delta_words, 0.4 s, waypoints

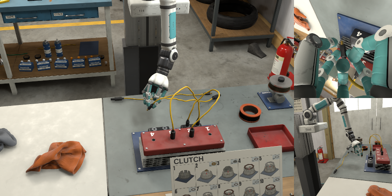R 20 1014 1277, -34 74 -57, 79 -11 -61, 28, tips 0 -31 147, 26 -8 108, 10 10 151, 12 -17 93, -12 -4 151. Base. Camera 1164, 0 61 79, 100 0 0

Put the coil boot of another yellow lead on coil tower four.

R right 22 down 6 near 58 tipnear 8 cw 15 tipright 24 close 15t500499501i500500500m489492494r500500500l512506494 B500500500
